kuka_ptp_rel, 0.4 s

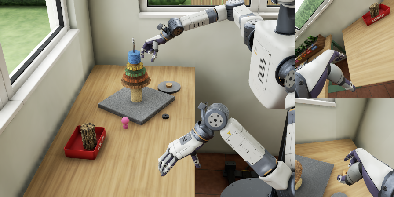R joints 84 96 -96 103 62 -39 80, 513 -553 158, 35 32 -88, 66 -75 0, 36, tips 15 12 124, 15 82 125, 6 44 75, -10 41 66, -21 39 60. L joints 19 46 -3 126 42 -96 27, 492 320 162, 0 0 -100, -100 0 0, 96, tips 15 12 123, 21 -106 124, 4 -106 125, -13 -107 122, -28 -104 102. Torso joints 606. Base. Camera 658 1204 958, -7 -86 -51, -99 10 -3

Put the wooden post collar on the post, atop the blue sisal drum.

R: PTP_REL {A1 -6.12, A2 -4.56, A3 -5.97, A4 -5.75, A5 -17.09, A6 5.51, A7 22.77}
R: GRIP(35.6)
L: PTP_REL {A1 -0.07, A2 0.02, A3 0.08, A4 0.05, A5 0.03, A6 0.02, A7 -0.01}
